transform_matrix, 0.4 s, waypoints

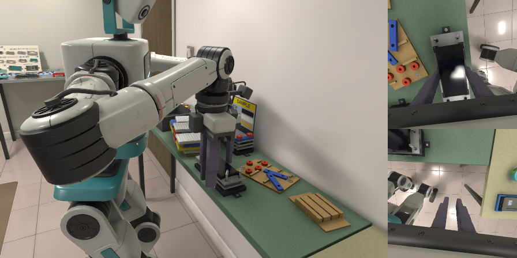R 300 -335 176, 0 0 -100, 26 -97 0, 20. L 383 -65 67, 1 -4 -100, -94 -35 0, 67. Base. Camera 211 -837 500, 10 92 -37, 100 -9 2
right matrix: 0.966 0.258 0.001 0.300 0.258 -0.966 -0.002 -0.335 0.001 0.002 -1.000 0.176; gripper: 0.020
left matrix: 0.349 -0.937 0.014 0.383 -0.936 -0.349 -0.039 -0.065 0.041 0.000 -0.999 0.067; gripper: 0.067
base: 0.000 0.000 0.000

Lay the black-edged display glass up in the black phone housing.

left matrix: 0.349 -0.937 0.004 0.382 -0.937 -0.349 -0.011 -0.067 0.012 0.001 -1.000 0.071
